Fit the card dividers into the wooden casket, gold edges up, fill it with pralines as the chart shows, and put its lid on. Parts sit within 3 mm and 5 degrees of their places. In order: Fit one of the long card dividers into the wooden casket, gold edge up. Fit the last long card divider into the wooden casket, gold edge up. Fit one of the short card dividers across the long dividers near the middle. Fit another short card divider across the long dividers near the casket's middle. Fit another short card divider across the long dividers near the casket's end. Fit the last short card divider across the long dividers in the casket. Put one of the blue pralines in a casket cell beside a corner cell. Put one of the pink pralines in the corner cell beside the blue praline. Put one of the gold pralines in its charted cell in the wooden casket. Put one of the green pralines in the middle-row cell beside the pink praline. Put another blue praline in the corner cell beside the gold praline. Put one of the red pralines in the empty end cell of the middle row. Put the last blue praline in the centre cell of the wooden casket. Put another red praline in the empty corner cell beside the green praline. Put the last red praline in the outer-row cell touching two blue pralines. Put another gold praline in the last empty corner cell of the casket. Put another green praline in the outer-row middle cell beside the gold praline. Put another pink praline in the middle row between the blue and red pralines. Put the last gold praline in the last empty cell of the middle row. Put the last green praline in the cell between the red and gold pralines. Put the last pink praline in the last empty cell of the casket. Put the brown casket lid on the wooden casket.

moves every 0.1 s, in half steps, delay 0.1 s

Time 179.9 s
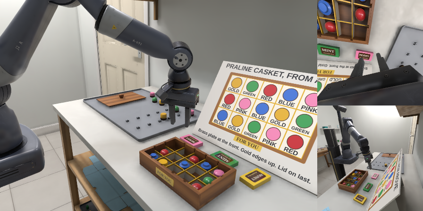C520 R518579424506598519409497541039e443477403

R474494605519480492500
R472494607517480493504
R472494607517482495500
R472494605519482494503
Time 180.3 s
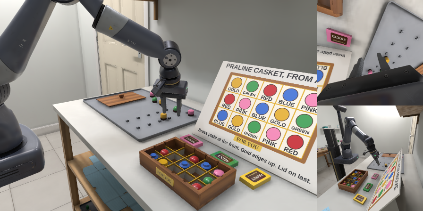C520 R512578448507594532404498527043e440476410

R473494603519480492500
R476496596517480493500
R484512572511488496500
R489526547508494498500
